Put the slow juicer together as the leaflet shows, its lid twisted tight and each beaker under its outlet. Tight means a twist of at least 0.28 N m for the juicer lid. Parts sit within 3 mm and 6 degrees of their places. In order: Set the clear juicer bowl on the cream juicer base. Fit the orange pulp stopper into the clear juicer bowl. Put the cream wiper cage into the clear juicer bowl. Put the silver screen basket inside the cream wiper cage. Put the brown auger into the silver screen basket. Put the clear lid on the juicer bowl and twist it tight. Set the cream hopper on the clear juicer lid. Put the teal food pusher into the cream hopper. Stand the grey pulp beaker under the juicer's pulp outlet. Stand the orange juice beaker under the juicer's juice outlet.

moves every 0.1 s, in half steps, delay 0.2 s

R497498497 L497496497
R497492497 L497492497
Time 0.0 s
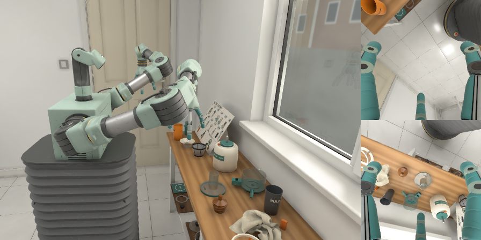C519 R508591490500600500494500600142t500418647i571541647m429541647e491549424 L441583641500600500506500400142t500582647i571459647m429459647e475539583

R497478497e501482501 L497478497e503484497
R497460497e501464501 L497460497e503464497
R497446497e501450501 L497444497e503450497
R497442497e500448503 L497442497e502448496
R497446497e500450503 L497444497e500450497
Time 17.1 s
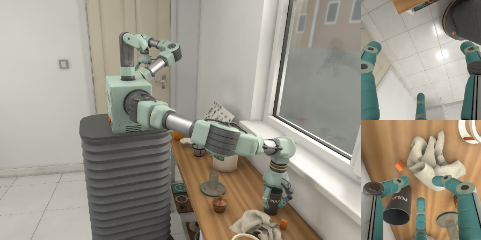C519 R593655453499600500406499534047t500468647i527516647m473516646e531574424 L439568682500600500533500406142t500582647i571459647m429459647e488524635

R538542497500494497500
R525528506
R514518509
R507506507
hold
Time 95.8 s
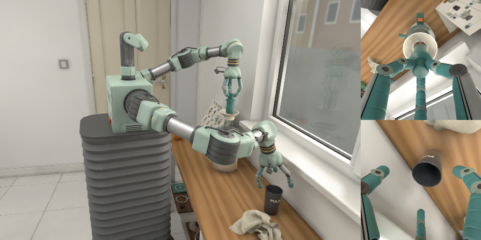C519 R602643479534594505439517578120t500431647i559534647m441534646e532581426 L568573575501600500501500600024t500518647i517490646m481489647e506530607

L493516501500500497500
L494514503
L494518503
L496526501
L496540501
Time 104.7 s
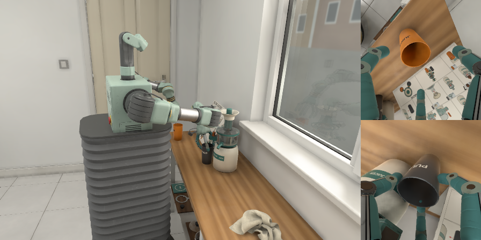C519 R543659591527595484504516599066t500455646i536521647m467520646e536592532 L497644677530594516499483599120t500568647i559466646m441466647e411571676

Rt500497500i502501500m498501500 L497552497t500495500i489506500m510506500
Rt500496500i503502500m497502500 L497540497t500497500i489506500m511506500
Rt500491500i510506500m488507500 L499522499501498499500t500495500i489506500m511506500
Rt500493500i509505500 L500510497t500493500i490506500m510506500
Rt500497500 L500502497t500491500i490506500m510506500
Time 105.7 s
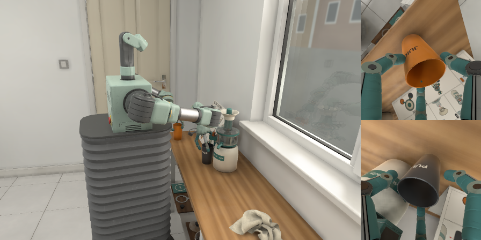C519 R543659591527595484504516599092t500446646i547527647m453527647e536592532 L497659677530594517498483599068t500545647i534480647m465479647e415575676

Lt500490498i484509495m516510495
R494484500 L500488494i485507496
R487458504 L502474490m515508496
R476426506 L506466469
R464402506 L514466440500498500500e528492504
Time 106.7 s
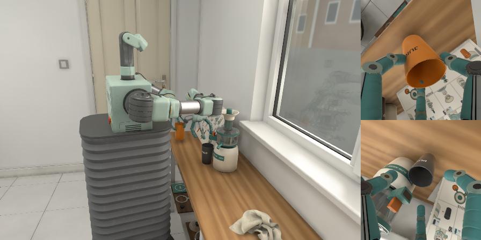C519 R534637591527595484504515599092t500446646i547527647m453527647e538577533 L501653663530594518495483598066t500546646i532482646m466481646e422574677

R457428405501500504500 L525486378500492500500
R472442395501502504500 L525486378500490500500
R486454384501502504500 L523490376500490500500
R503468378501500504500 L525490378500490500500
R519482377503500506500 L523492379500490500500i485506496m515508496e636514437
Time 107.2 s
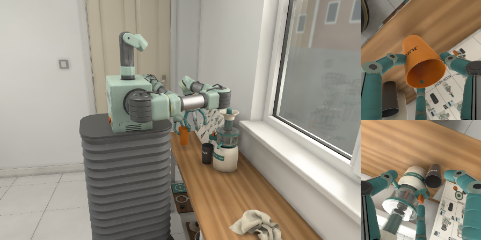C519 R524619576525596486503513599092t500446646i547527647m453527647e545565521 L507650637529594520490483598066t500546646i532482646m466481646e447577674

R533494378501500507500 L522492378499488501500e637512420
R544502381 L522494378499488501500
R554508388501500504500 L522494378500488500500
R561514393501502504500 L522496378500490500500
R566520399501502504500 L522496378500490500500
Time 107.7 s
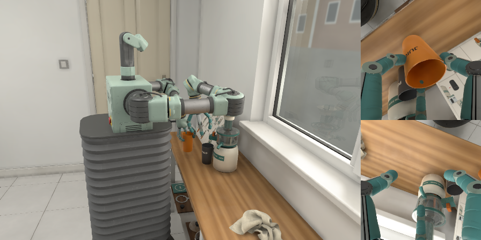C519 R529614545521597488503511599092t500446646i547527647m453527647e553565493 L513649605526594522479483596065t500546646i532482646m466481646e480580658

R573524403501500504500 L522496378500488500500
R576528409503500503500 L522498378500488500500
R580530413503500503500 L523500379499490499500
R584532417 L524502380499490499500
R587534423500500503500 L527502383499492499500
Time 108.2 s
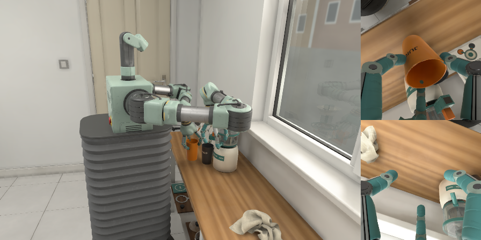C519 R546620521517598490503509600092t500446646i547527647m453527647e550568459 L519648576523594525470483594065t500546646i532482646m466481646e504584630

R588536427501500501500 L531504385500492500500
R588538433501500501500 L536508386500492500500
R578538443 L544512398499492499500
R561532459500500500500 L555516418499494499500
R536522477 L565518458499496499500
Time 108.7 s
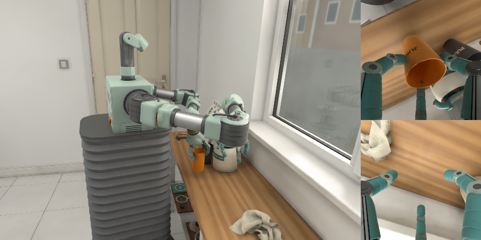C519 R567629502514599492503508600092t500446646i547527647m453527647e542573439 L527650547521594527463482591065t500546646i532482646m466481646e514587601

R514508492 L568520505i484505496m515507496
L561518541499498499500e501492521
L549514555
L540508553
L533506546
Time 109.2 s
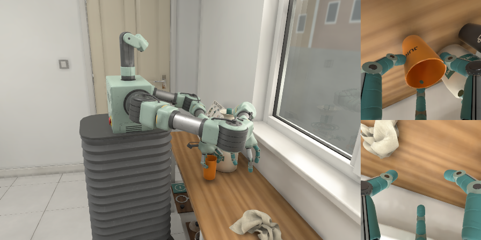C519 R576634496513599492503508600092t500446646i547527647m453527647e540575437 L542655540520594528460482590065t500545646i532481646m466480646e515590592

L523504533
hold
hold
hold
hold
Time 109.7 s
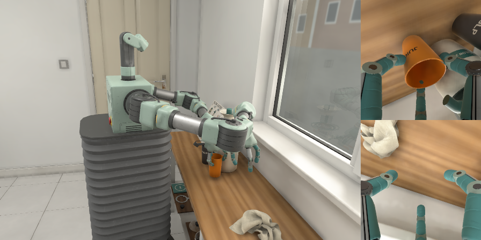C519 R576634496514599492503508600092t500446646i547527647m453527647e540575437 L549657549520594527459483590065t500545646i532481646m466480646e514589598

hold
R496496504 L496496504
R496496507 L494498506
hold
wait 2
L500500503499500501500
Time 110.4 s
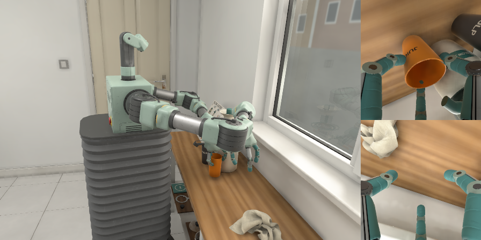C519 R576634497514599492503508600092t500446646i547527647m453527647e541575437 L549657550521594527459483590065t500545646i532481646m466480646e514589599

L504504504497500503500
L503508506
L500508503499500501500
L499506501
hold
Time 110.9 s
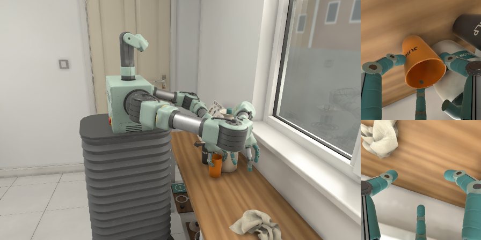C519 R576634497514599492503508600092t500446646i547527647m453527647e541575437 L550659550519595526460483590065t500545646i532481646m466480646e513590599

L497498500
hold
Lm516506496
Lt500495499i492503498m508503498
Lt500501500i500500501m500501500
Lt500502500i501499500m499500500
Lt500503500i502499500m498499500
Lt500503500i503498500m497498500
Lt500507500i511494500m491495500
Lt500507500i512493500m490494500
Lt500504500
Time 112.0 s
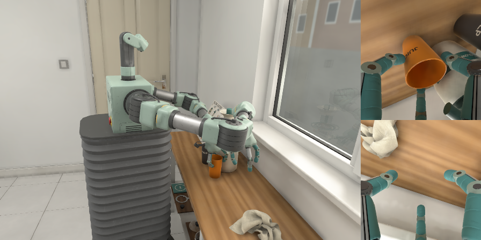C519 R576634497514599492503508600092t500446646i547527647m453527647e541575437 L550659550519595526460483590071t500548646i534480647m463479646e513591599

hold
hold
Li501500500
Li501500500
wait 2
L492472494
L486448488
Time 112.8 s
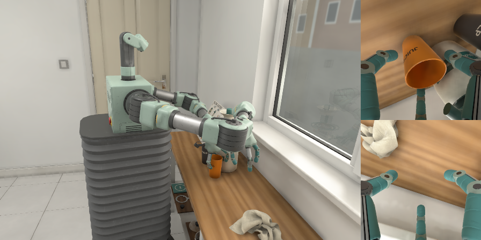C519 R576634497514599492503508600092t500446646i547527647m453527647e541575437 L550659550519595526460483590092t500554646i546473647m453473646e513591599

L474434484499500501500
L458438482497500503500
L437436480493500507500
L417436479487500510500
L404436478484500512500
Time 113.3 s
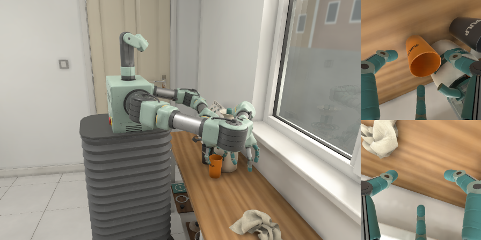C519 R576634497514599492503508600092t500446646i547527647m453527647e541575437 L546649547519595525460484590092t500554646i546473647m453473646e515584599

L403440479484500512500
L420454482490498510500
L441472487494498506500
L468488492497500503500
hold
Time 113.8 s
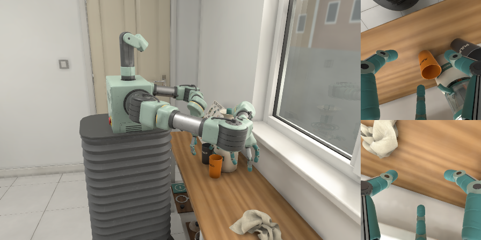C519 R576634497514599492503508600092t500446646i547527647m453527647e541575437 L525636542511598514461491591092t500554646i546473647m453473646e515580603

hold
hold
L497498500
hold
hold
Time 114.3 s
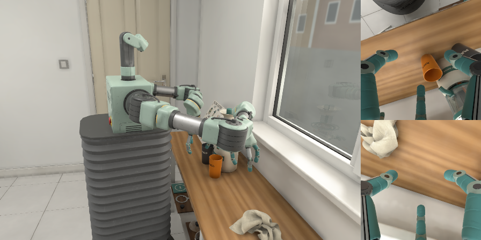C519 R576634497514599492503508600092t500446646i547527647m453527647e541575437 L522634540510599513461492592092t500554646i546473647m453473646e515580602

hold
hold
hold
hold
hold
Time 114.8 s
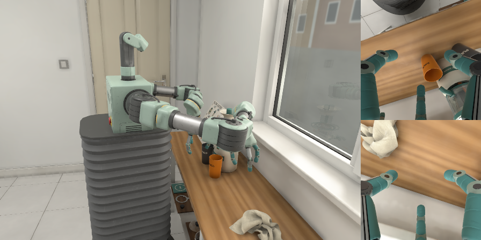C519 R576634497514599492503508600092t500446646i547527647m453527647e541575437 L522635540510599513461492592092t500554646i546473647m453473646e515580602

hold
hold
hold
hold
hold
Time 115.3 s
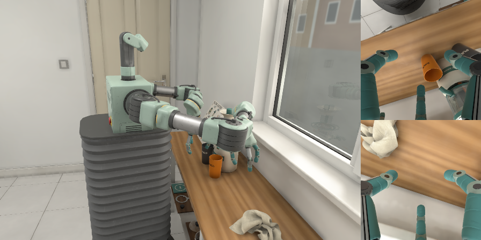C519 R576634497514599492503508600092t500446646i547527647m453527647e541575437 L522635540510599513461492592092t500554646i546473647m453473646e515580602

done
